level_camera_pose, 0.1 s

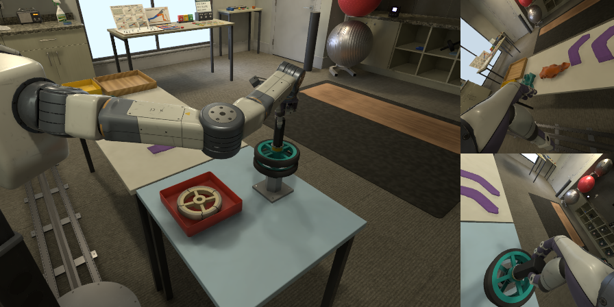R 172 459 928, 0 100 0, 18 0 98, 27, tips 14 26 124, 24 66 125, 6 68 125, -10 40 60, -21 39 54. L -867 368 1178, 0 100 0, -40 0 -92, 96, tips 15 12 123, 21 -106 124, 4 -106 125, -13 -107 122, -28 -104 102. Base. Camera 765, 0 54 84, 100 0 0
R543615482500600500518500598027t500500500i500500500m500500500r500500500l500500500 L283592545500600500460500408096t500500500i500500500m500500500r500500500l500500500 B500500500

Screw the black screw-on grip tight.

R543615482500600500555500583012t503522493i498489497m499489496r500501497l500501498
